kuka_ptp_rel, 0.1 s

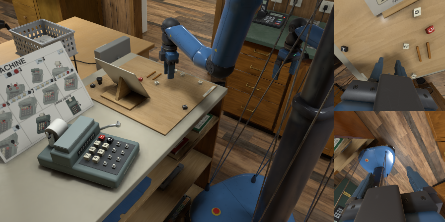R joints -1 -37 131 0 -94 1, 210 -215 945, 0 0 -100, 0 -100 0, 94. L joints 5 4 97 0 -101 78, 456 248 930, -1 1 -100, 99 -12 -1, 34. Torso joints 829. Base. Camera -570 818 1636, 69 -38 -62, -46 -89 3

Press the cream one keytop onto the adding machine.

R: PTP_REL {A1 0.06, A2 0.00, A3 -0.01, A4 0.01, A5 0.00, A6 -0.06}
L: PTP_REL {A1 -2.68, A2 3.41, A3 -5.43, A4 -0.10, A5 2.08, A6 0.13}
